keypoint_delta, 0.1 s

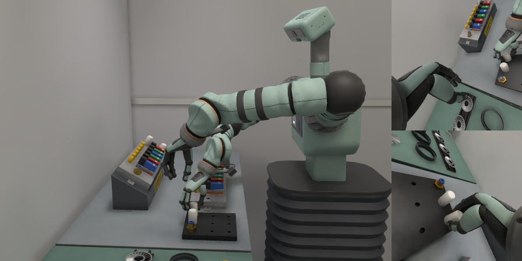R -6 508 1118, -1 100 0, -86 -1 -51, 18, tips 13 26 103, 17 56 105, 3 57 104. L -44 331 926, 0 100 0, 83 0 -56, 25, tips 13 -21 105, 18 -58 105, 3 -58 105. Base. Camera 549, 0 22 97, 100 0 0

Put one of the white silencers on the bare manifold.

R500500500486500492513500508t504533482i499475489m500487495 L500500500503500497496500502t500500499i500500500m500499500 B500500500
